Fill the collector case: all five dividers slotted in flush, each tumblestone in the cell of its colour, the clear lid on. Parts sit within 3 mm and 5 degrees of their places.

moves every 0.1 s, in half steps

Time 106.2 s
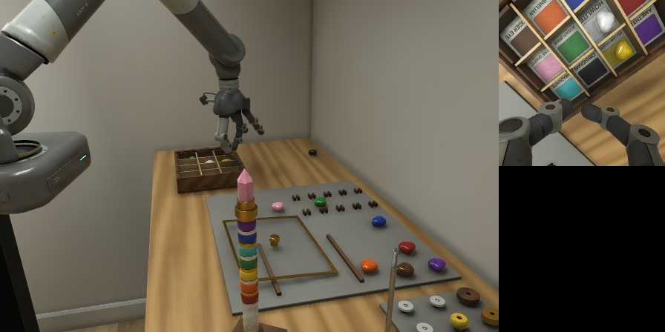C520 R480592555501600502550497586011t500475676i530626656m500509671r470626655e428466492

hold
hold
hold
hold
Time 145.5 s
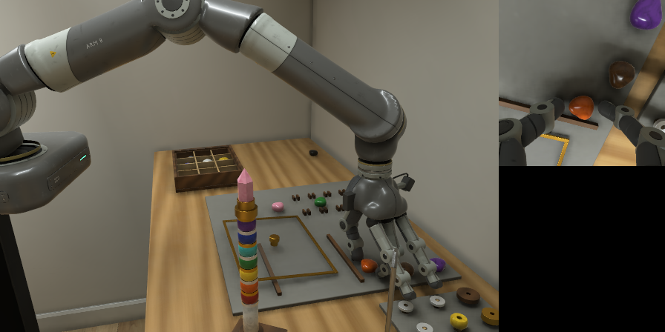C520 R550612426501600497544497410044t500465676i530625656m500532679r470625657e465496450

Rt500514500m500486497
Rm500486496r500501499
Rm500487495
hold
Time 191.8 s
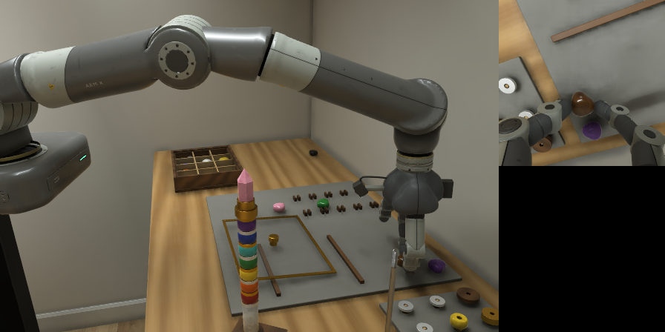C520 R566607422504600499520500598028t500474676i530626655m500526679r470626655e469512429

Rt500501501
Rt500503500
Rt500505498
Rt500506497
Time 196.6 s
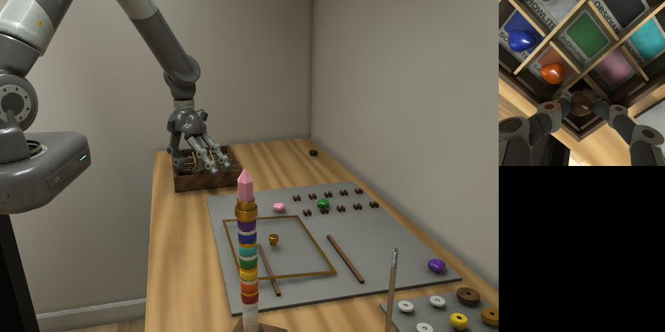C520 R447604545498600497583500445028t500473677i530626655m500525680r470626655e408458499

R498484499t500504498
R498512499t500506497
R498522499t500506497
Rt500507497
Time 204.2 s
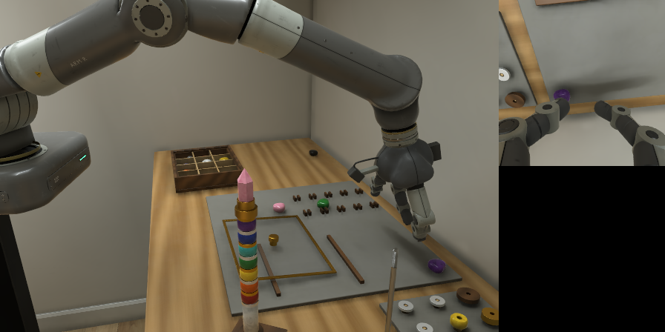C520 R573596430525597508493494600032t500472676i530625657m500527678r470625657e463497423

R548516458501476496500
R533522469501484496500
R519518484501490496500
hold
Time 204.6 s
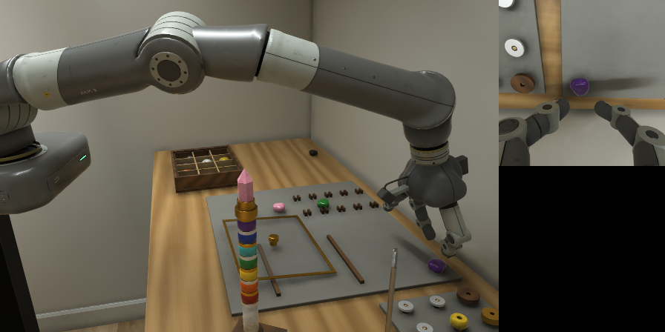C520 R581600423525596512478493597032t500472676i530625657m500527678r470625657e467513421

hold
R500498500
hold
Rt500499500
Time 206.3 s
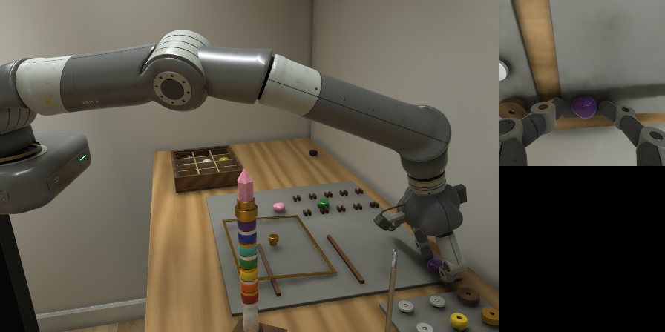C520 R581612422526596512486491599040t500468676i530625656m500531678r470625656e468519421

Rt500505500m500492498
Rm500492498
Rt500502500m500492497
Rt500503500m500492497
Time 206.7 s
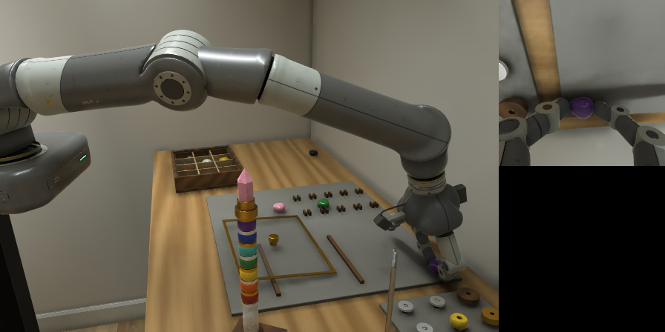C520 R581612422526596512486491599030t500472676i530626656m500524676r470626656e468519421

Rt500505500m500492498
Rt500507499m500492497
Rt500509498
Rt500510497
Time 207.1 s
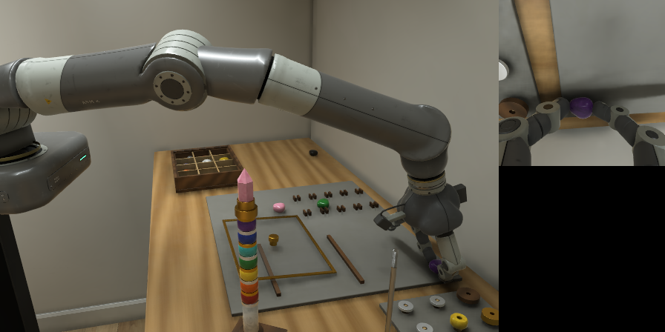C520 R581612422526596512486491599028t500472677i530626656m500523676r470626656e468519421

Rt500510497
hold
hold
R500496500
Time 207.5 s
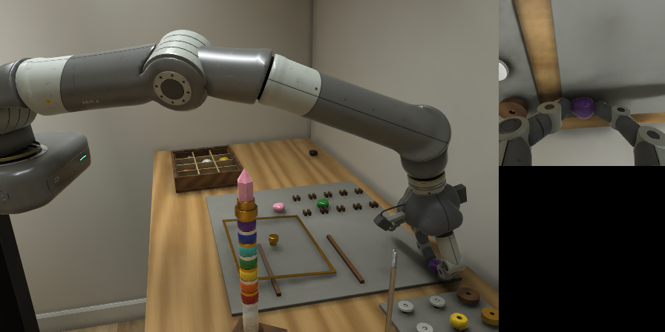C520 R581612422526596512486491599028t500474676i530626656m500525676r470626656e468519421

R500490500
R500482500
R500480500
hold
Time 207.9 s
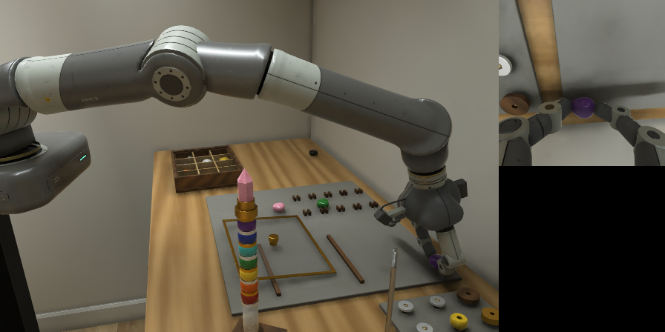C520 R581609423526596512486491599028t500474676i530626656m500525676r470626656e468517421

R500496500
hold
hold
R499476502
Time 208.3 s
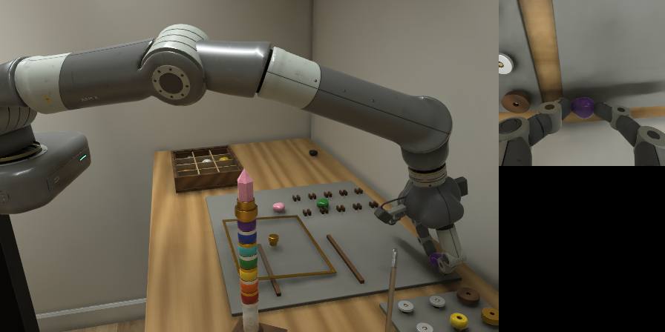C520 R581609423526596512486491599028t500474676i530626656m500525676r470626656e468517421

R494452508
R475446536502496501500
R456454564502490501500
R446468579500488500500
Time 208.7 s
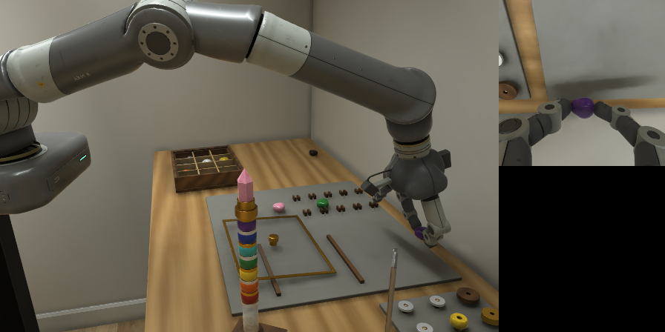C520 R574598433526596514482491598028t500474676i530626656m500525676r470626656e464502421

R441480586500488500500
R442488588502486501500
R442492588501486503500
R440496587499488502500
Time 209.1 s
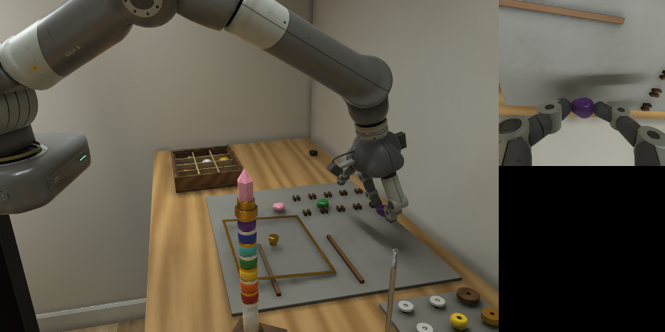C520 R561595452524596516472491596028t500474676i530626656m500525676r470626656e458487424

R439496589500488500500
R440496587502486501500
R442496588502486501500
R442496588502486501500
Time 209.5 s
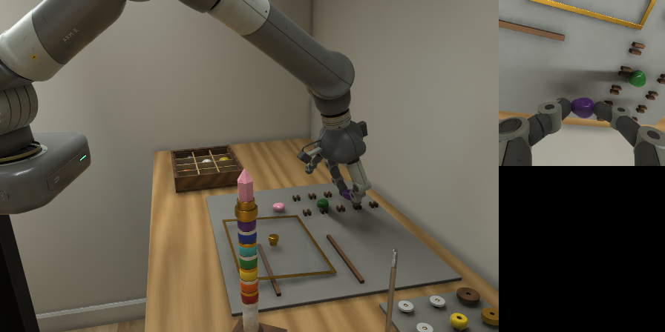C520 R549595470523596518463491593028t500474676i530626656m500525676r470626656e453477430

R440494587501486503500
R440496587499488502500
R442496588500488500500
R442496588502486501500
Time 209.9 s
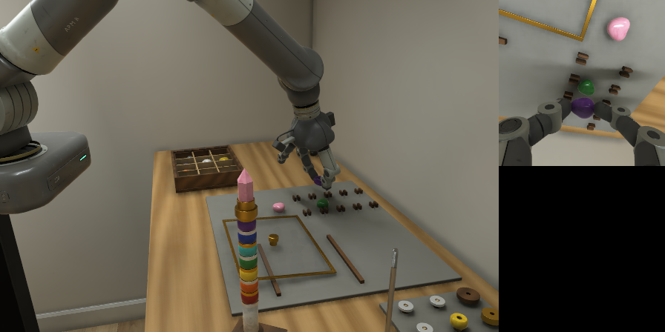C520 R534594492521596521453491588028t500474676i530626656m500525676r470626656e450471438

R441496586502486501500
R443496587500486500500
R440496590500486500500
R439496589502486501500
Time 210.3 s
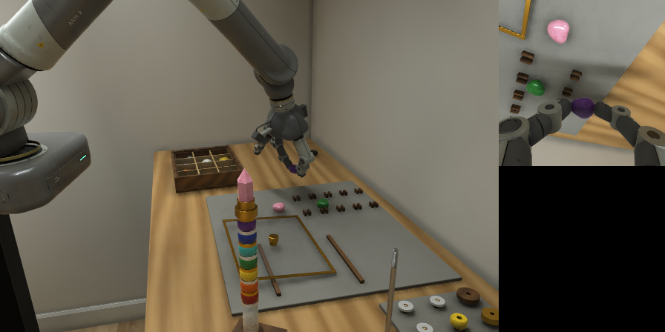C520 R523593510519596523445491583028t500474676i530626656m500525676r470626656e447467447

R441496586502488501500
R443496587500488500500
R440496590500486500500
R439496589500486500500
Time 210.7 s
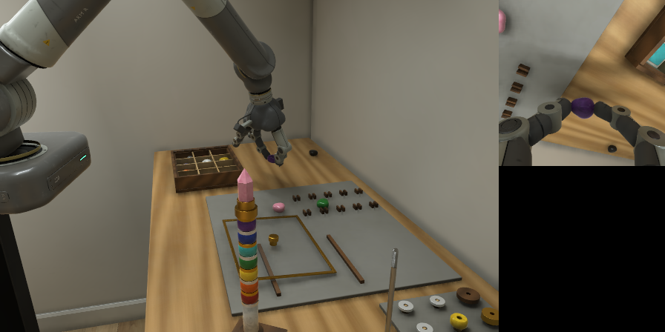C520 R507592532516596525436491576028t500474676i530626656m500525676r470626656e444466456

R441494586500486500500
R443494587500488500500
R442496588502488501500
R440498587502486501500
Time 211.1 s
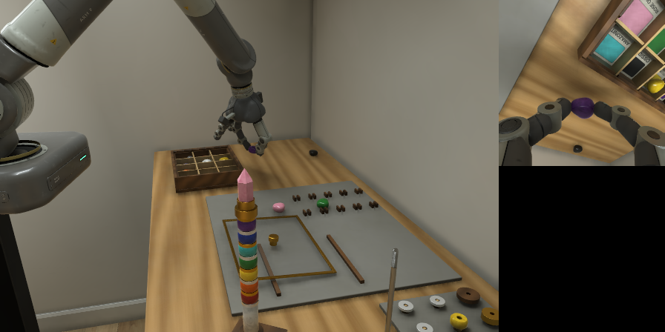C520 R494592552513596526429491570028t500474676i530626656m500525676r470626656e442466467

R440496587500486500500
R440496587500486500500
R442496588500488500500
R443500587500488500500
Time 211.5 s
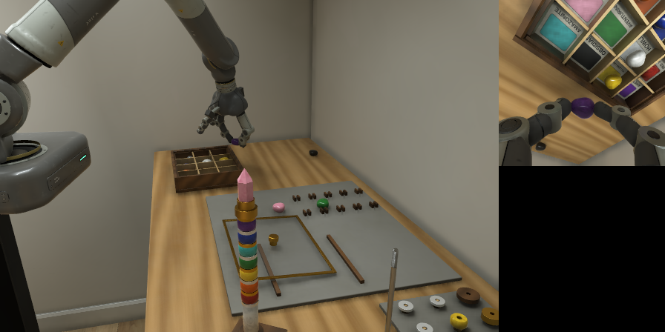C520 R481591572510596527422491562028t500474676i530626656m500525676r470626656e439468479

R442502588502486501500
R441510586502486501500
R444520581501488498500
R459538559501492498500
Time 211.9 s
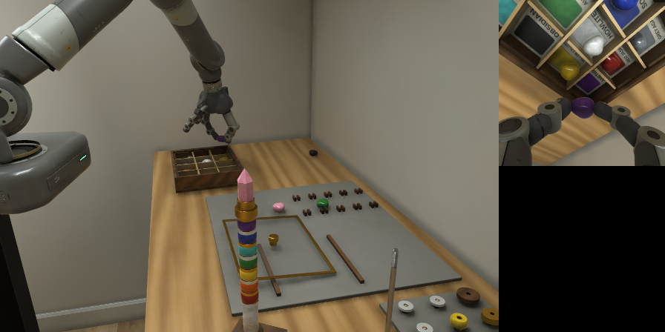C520 R468595591508596528416491554028t500474676i530626656m500525676r470626656e437474491

R476550535
R491546513502498501500
R498532503
R501516498
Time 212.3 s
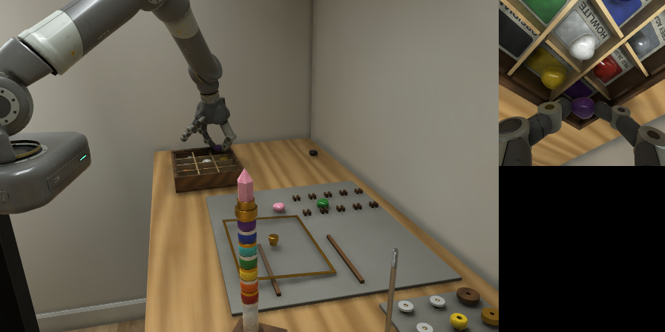C520 R466604594507596528416490553028t500474676i530626656m500525676r470626656e438480497

hold
hold
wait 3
Rt500499500m500495499
Rt500501500m500499500
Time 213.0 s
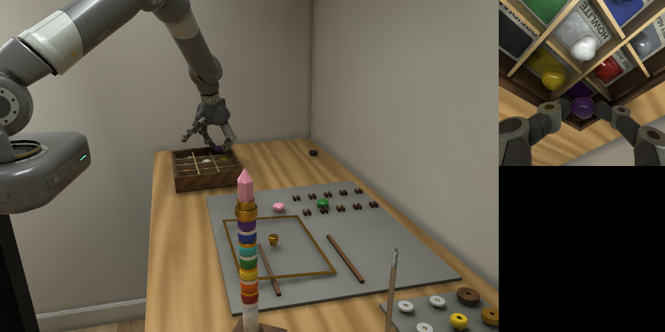C520 R466604594507596528416490553029t500473676i530626656m500525676r470626656e438480497

Rt500499500m500501500
Rt500501500
hold
Rt500497500m500500501
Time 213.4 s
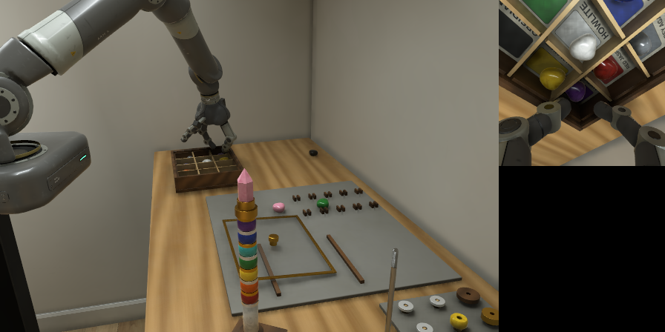C520 R466604594507596528416490553029t500473676i530626656m500526676r470626656e438480497

Ri500499501r500499501
Rt500498500
Rt500499500m500500501
Rt500499500
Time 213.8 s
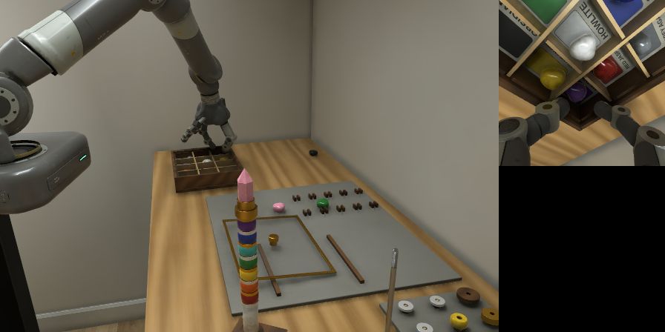C520 R466604594507596528416490553032t500471676i530625656m500526677r470625656e438480497

hold
hold
hold
hold
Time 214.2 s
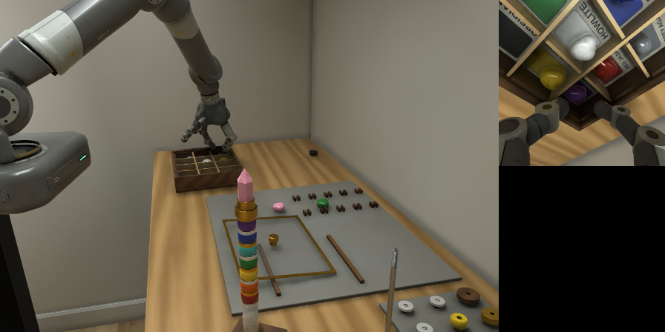C520 R466604594507596528416490553032t500471676i530625656m500526678r470625657e438480497

Rt500499499
Rt500499500
hold
hold
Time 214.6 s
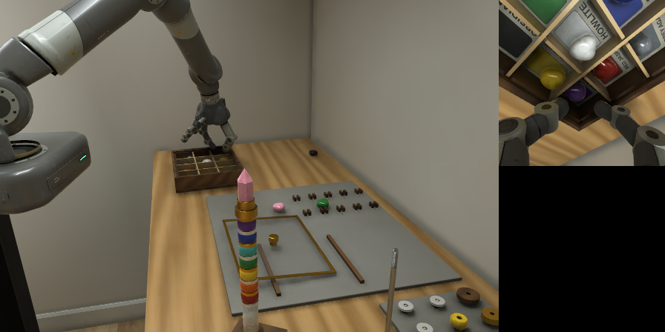C520 R466604594507596528416490553033t500470676i530625656m500526678r470625657e438480497

hold
hold
hold
hold
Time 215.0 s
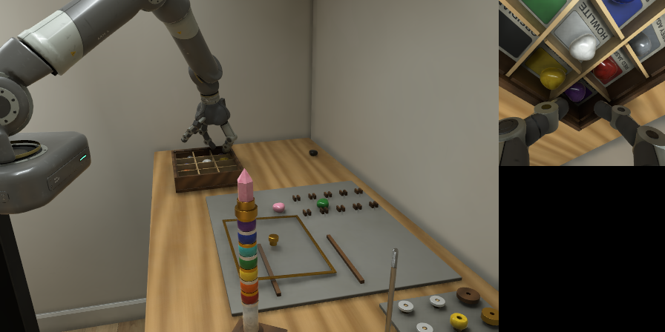C520 R466604594507596528416490553033t500470676i530625656m500526678r470625657e438480497

hold
hold
hold
hold
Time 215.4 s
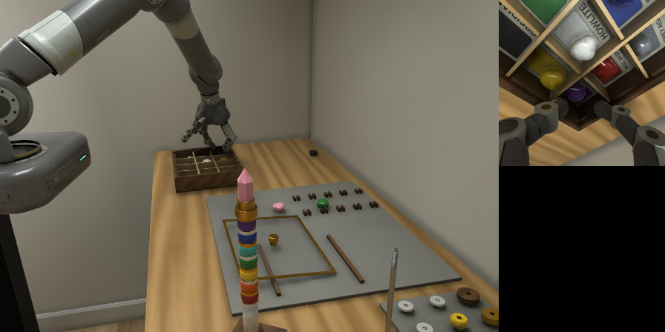C520 R466604594507596528416490553033t500470676i530625656m500526678r470625657e438480497

hold
hold
hold
Rt500501500
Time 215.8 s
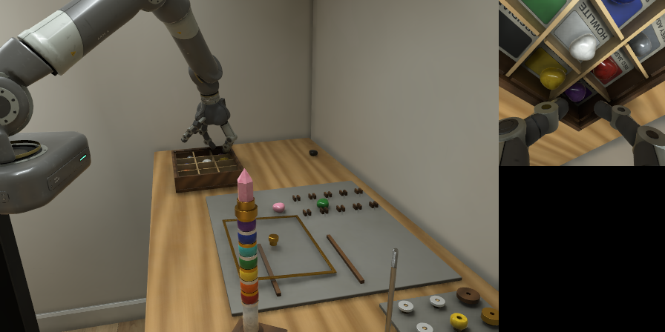C520 R466604594507596528416490553033t500470676i530625656m500526678r470625657e438480497

hold
Rm500501500
hold
hold
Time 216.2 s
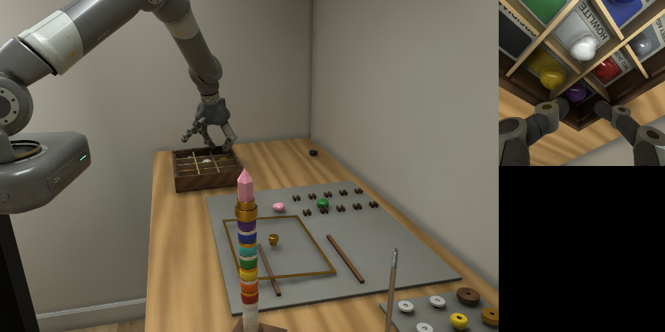C520 R466604594507596528416490553033t500471676i530625656m500527678r470625657e438480497

hold
hold
hold
hold
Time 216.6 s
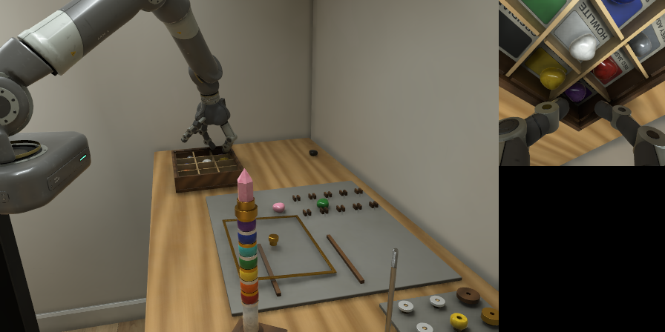C520 R466604594507596528416490553033t500471676i530625656m500527678r470625657e438480497

hold
hold
hold
R502478497498502499500
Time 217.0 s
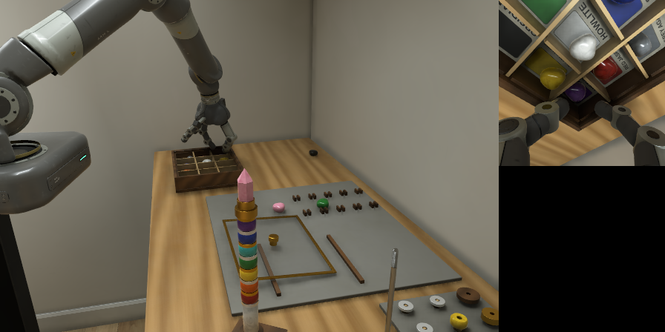C520 R466603593507596528416490553033t500471676i530625656m500527678r470625657e438480497

R507456490498508499500
R523452467497524501500
R544462440496542502500
R554476428495554504500
